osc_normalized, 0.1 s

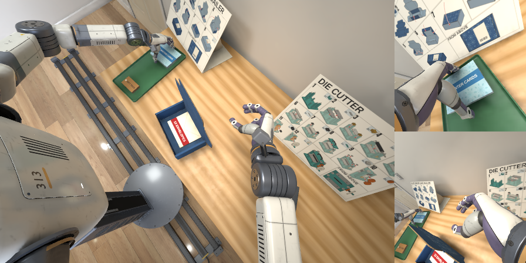R 552 -139 303, -4 82 -57, 100 0 -7, 41, tips 15 19 124, 24 75 125, 7 75 125, -10 40 66, -21 39 60. L 611 442 31, 1 0 -100, -99 -11 -1, 96, tips 16 20 119, 21 -109 123, 4 -114 121, -13 -115 117, -28 -111 97. Base. Camera 345 -238 798, 15 28 -95, 77 -64 -7

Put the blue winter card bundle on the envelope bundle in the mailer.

[0.000, 0.000, 0.000, 0.000, 0.000, 0.000, 0.15, 0.000, 0.000, 0.000, 0.000, 0.000, 0.000, 0.000, 0.000, 0.000, 0.000, 0.000, 0.000, 0.000, 0.000, 0.000, -0.006, -0.002, -0.015, 0.000, 0.000, 0.000, -1.00, 0.000, 0.000, 0.000, 0.000, 0.000, 0.000, 0.000, 0.000, 0.000, 0.000, 0.000, 0.000, 0.000, 0.000, 0.000, 0.000, 0.000, 0.000]
